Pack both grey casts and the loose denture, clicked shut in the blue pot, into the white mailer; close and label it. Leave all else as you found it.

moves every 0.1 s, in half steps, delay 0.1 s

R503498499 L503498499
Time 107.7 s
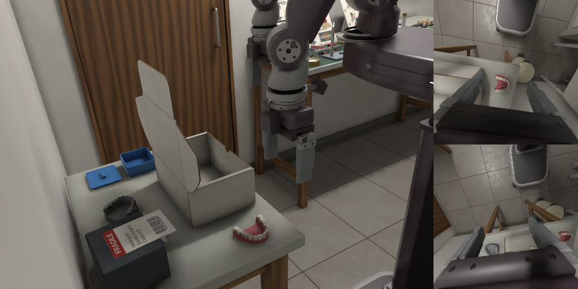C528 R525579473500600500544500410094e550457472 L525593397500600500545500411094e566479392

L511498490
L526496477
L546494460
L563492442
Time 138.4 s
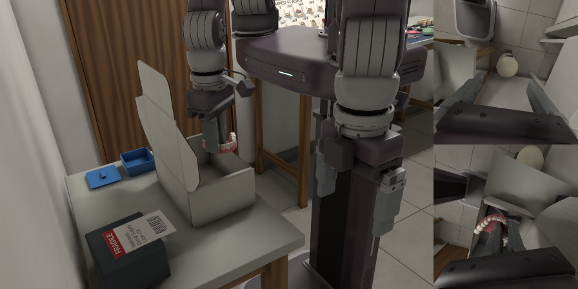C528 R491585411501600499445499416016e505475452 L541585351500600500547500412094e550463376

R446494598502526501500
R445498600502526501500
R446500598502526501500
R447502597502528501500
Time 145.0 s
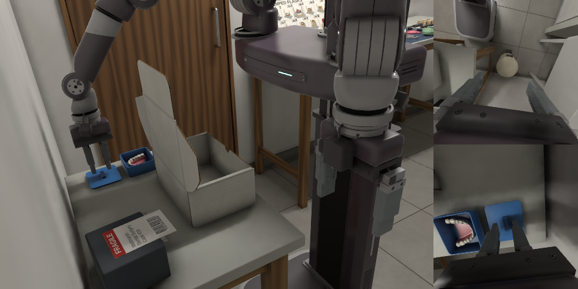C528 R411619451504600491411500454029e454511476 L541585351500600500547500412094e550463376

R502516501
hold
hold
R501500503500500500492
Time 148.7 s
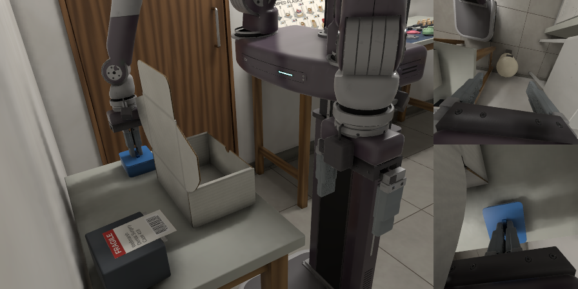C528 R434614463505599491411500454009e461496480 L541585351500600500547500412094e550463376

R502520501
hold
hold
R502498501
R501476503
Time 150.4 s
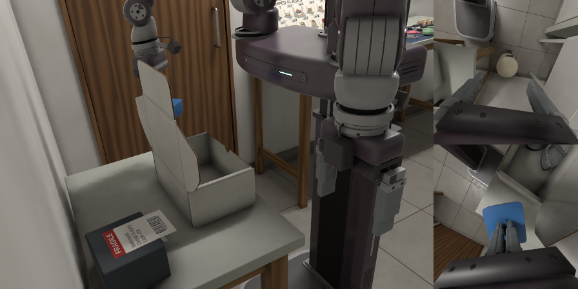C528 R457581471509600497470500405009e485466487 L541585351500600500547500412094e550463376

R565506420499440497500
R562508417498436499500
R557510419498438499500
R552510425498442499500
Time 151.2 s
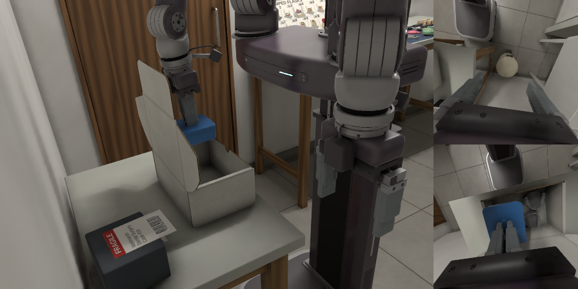C528 R477584440509599505544501410009e495469467 L541585351500600500547500412094e550463376

R501498503
hold
hold
R497518501
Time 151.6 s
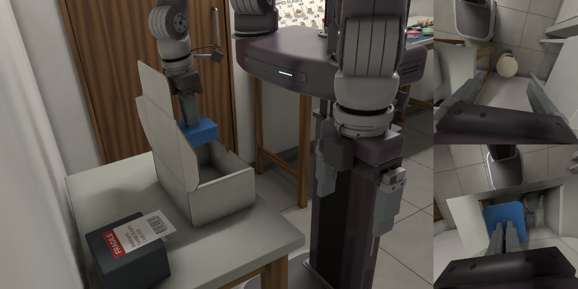C528 R478585439509599505546500411009e495469467 L541585351500600500547500412094e550463376

R495540502500502500500
R495562502
R495574502
R498576504
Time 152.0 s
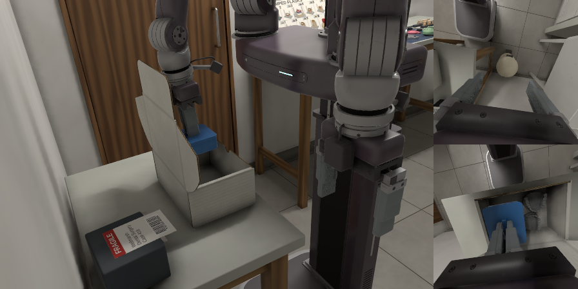C528 R477592439509599505546501411009e492475463 L541585351500600500547500412094e550463376

R501568503
R503554504
R501542503
R500534504
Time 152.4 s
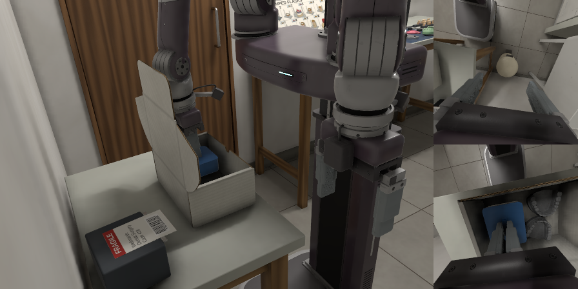C528 R477607439509599505546501411009e487486457 L541585351500600500547500412094e550463376

R501530503
R501518503
hold
hold
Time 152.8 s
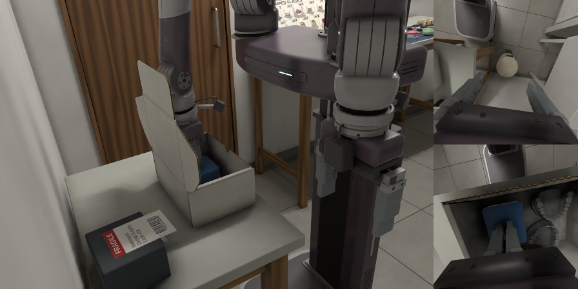C528 R477614439509599505546500411009e486492455 L541585351500600500547500412094e550463376

hold
hold
R501498503500500500511
hold
hold
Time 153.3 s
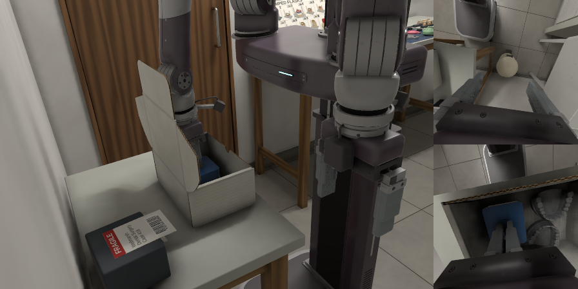C528 R477614439509599505546500411019e486492455 L541585351500600500547500412094e550463376

hold
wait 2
R499480502 L483492512500504500494
R499456502 L463484522500512500481
R498428504500496500500 L437474534500526500500
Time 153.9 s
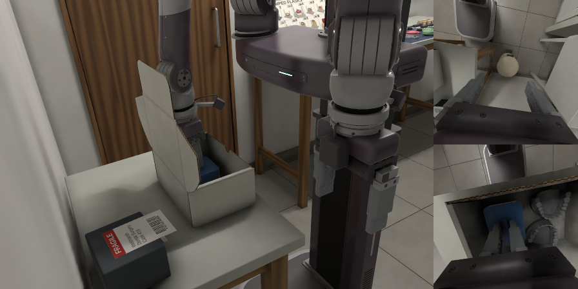C528 R477611439509599505546500411020e486490456 L538584352500600500545500411076e550463377

R498410508500494500500 L421468544500542500490
R497400512500492500500 L421470544500556500500
R492396516500490500503 L431474538499566502490
R489396523500488500500 L434474535501570503500
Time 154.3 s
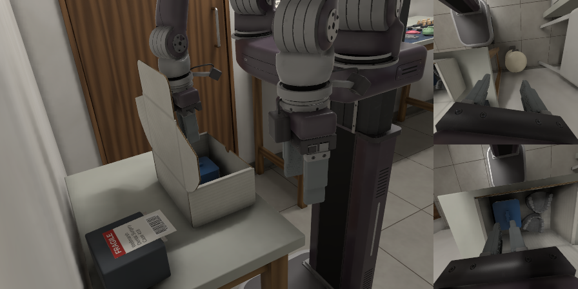C528 R476592441508600505550500413020e491476463 L523579361501600499513499401055e542459386

R484398532500486500500 L429472537501572503487
R478406545500482500500 L421470540502570501500
R471416557500478500500 L414468545502570501487
R463436573502472501500 L410466550502570501500
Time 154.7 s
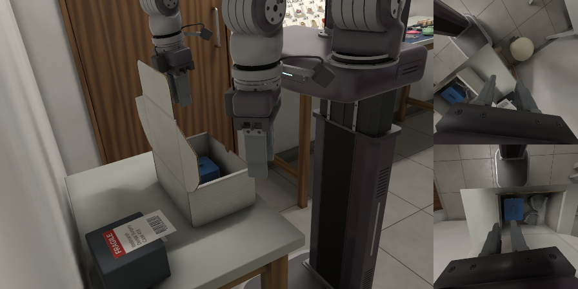C528 R472571448507600504559500420023e497462476 L508573369501600500463500407030e537457393

R457454586502470501503 L408464549501570503500
R450474591499468502500 L409466547501570503500
R445490591499466502500 L417470544502564501500
R434498586501462503500 L434474535502550501500
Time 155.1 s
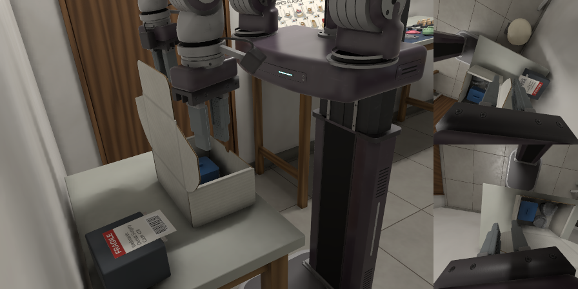C528 R463563466505600504576499434026e499456488 L490566379501600499423500437029e531457400

R424500575501458503500 L456482523502534501500
R414500550499456502500 L477490511501518503500
R403500527499452502500
R398500495500454504500
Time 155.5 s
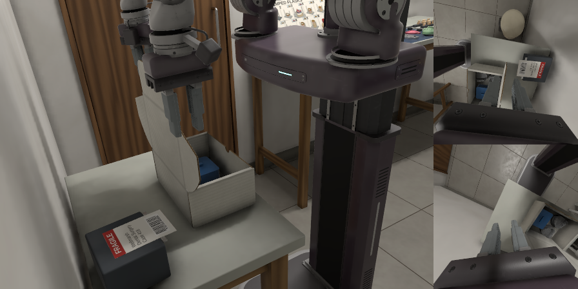C528 R446563479503600504592499460026e492457493 L481563384500600499411500454029e527457403

R403500471498454504503
R421500447496450503500
R446500432496444503500
R496500425496440503500
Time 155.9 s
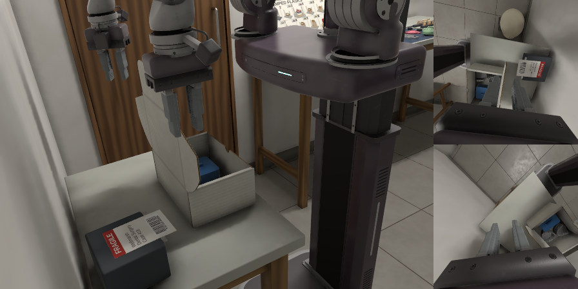C528 R428563473501600503600499495029e480463490 L481563384500600500411500454029e527457403

R544498426495440502500
R577498437496446500500
R585498452496456500500
R573500468498470499500
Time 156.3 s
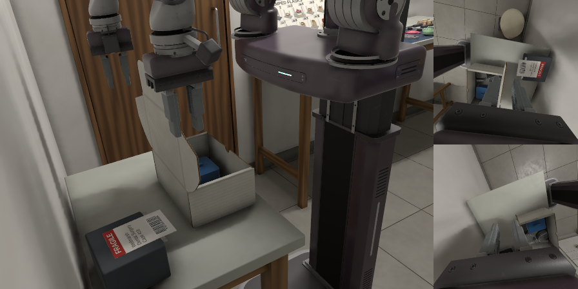C528 R436563458500600501594500534029e483463484 L482563384500600500411500454029e527457403

R550498479498482499500
R525500490498490499500
hold
hold
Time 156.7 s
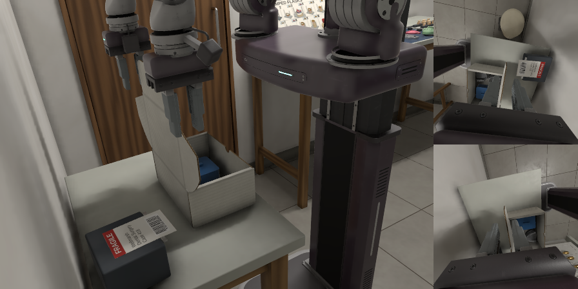C528 R445563454499600500589500546029e489460482 L481563384500600500411500454029e527457403

R504498502
hold
hold
R503498499
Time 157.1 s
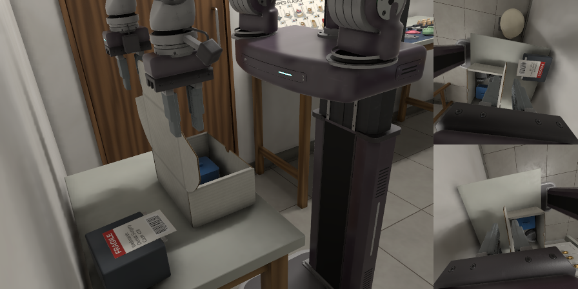C528 R445563454500600500589500546029e489460482 L481563384500600500411500454029e527457403

R503498499
hold
hold
R500498500 L500498500 B499500500
R496498498 L496498498 B497501500
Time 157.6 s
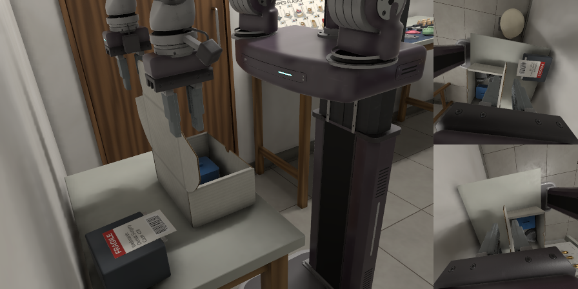C528 R445563454500600500589500546029e489460482 L481563384500600500411500454029e527457403

R489498495 L491498496 B494501499
R486498493 L486498493 B490502498
R481498493 L481498493 B488502498
R479498492 L481498493 B487503499
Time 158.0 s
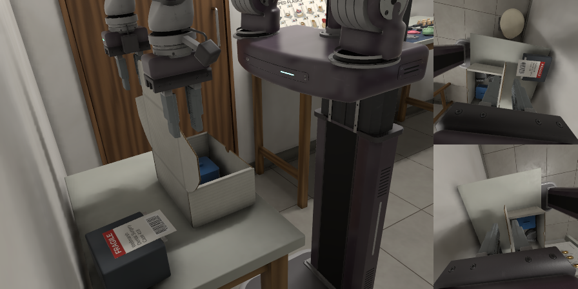C528 R445563454500600500589500545029e490461482 L481563383500600500411500454029e528458404

R478498490 L480498490 B487503499
R478500490500498500500 L480500490500498500500 B487503498
R480500490 L482500491 B489502498
R487500496 L487498496 B492501499
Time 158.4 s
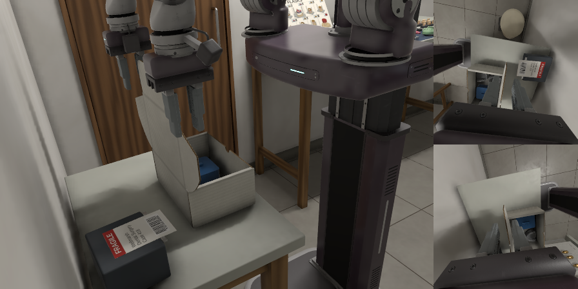C528 R446563454500600500589500546029e492463483 L482563384500600500411500454029e530460404

R492500498 L494498499 B496501500
R496498500 L497498501
hold
hold
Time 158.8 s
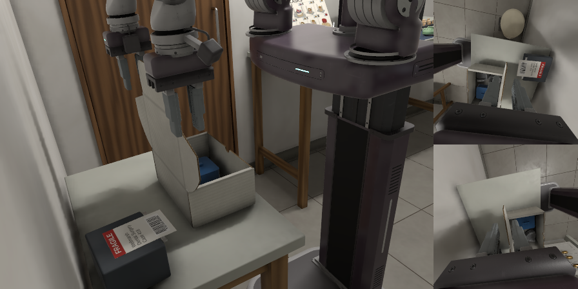C528 R445563454500600500589500546029e492464483 L482563384500600500411500454029e531461404

hold
hold
R505512504 L505512504
R504526506500500500496 L505528507500498500496
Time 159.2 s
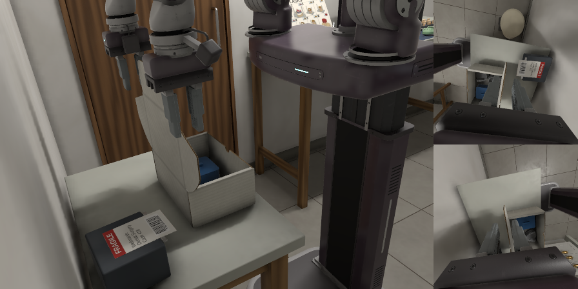C528 R445563454500600500589500546029e492464483 L481563384500600500411500454029e531461404

R501536507 L504538506
R502538505500500500496 L502538505500500500496
R503532504 L503534504500500500496
R504524502499500502496 L503526504500500500496
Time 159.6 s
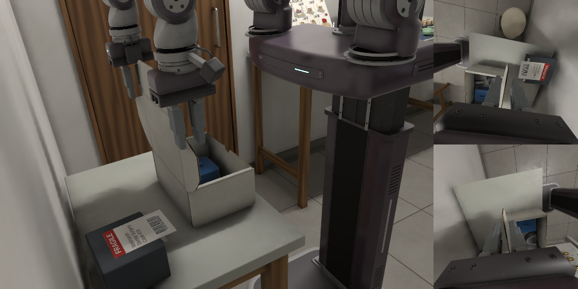C528 R445570455500600500589500546021e490467482 L482571384500600500411500454024e528464403

R504514502 L504514502499500502496
R504504502500500500496 L502504501499500502496
R502498501 L502498501500500500496
R500498500500500500497 L502498501500500500496
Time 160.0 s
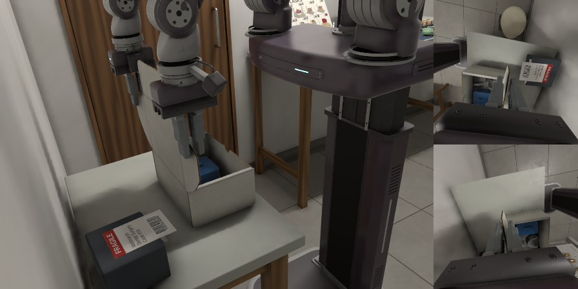C528 R446574455500600500589500546013e489469481 L482575385500600500411500453016e526466403

L502498501500500500496
R502498501500500500497
L502498501500500500497
R504498502500500500497
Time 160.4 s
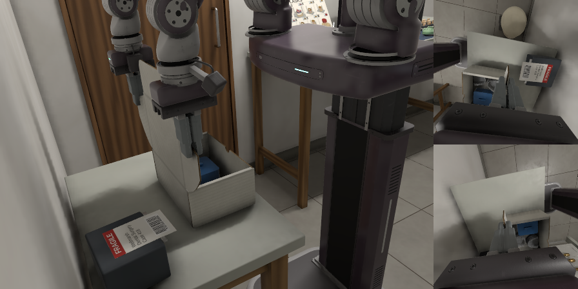C528 R445574455500600500589500546004e488469481 L482575385500600500412500453008e526466403

L502498501500500500497
hold
hold
L502498501500500500505
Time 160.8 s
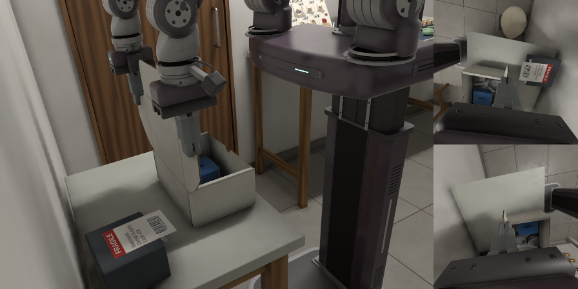C528 R445574455500600500589500546002e489469481 L482575385500600500411500453002e526466403

R502498501500500500505
hold
hold
hold
hold
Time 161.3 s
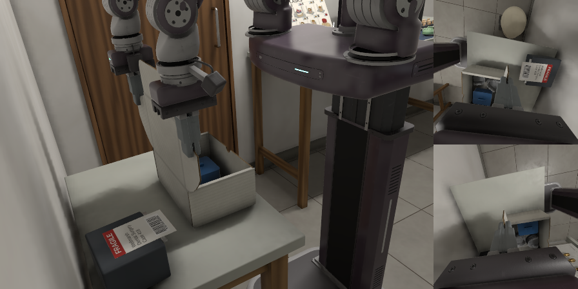C528 R445574455500600500589500546002e489469481 L482575385500600500412500453002e526466403

R505498503500510500500 L507498503500490500500
R512498503500520500500 L512498508500480500500
R519498507499534502500 L516498512500466500500
R525498508500548500500 L521498517500452500500
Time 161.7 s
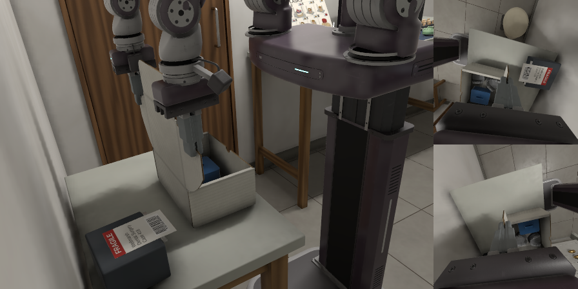C528 R447574455500600500593500537002e489469481 L483575385500600500417500445002e527466403

R532498507500560500500 L522498524500440500500
R536498504500568500500 L524498529500432500500
R538498498501572498500 L519498534500428500500
R538498494501572498500 L517498535503428499500
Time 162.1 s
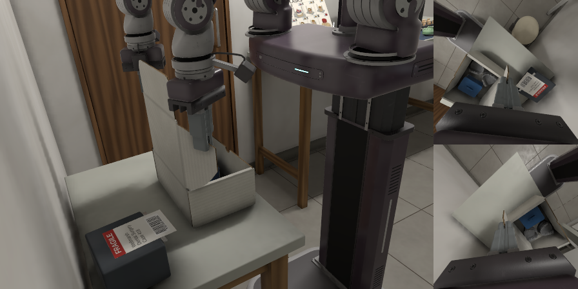C528 R453574456499600499600501493002e493466482 L488575390499600499449499414002e529463405

R537498491501570498500 L511498536503430499500
R535498488501570498500 L506498538502430501500
R533498482501572498500 L502498538500430500500
R532498480498570499500 L498498537502430501500
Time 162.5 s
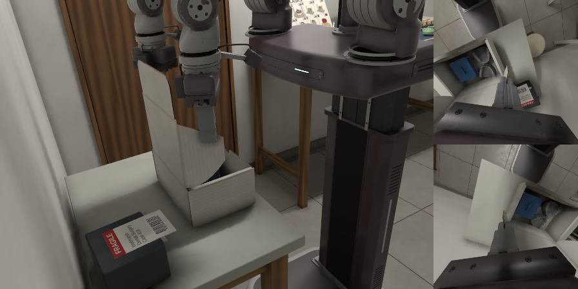C528 R460574454499600500583501444002e496465481 L489575397500600499499499400002e530462409

R526498479498562499500 L495498533502436501500
R521498479498554499500 L495498529502446501500
R519500484496542503500 L498500523500460504500
R517504493493528505500 L502504519499472511500
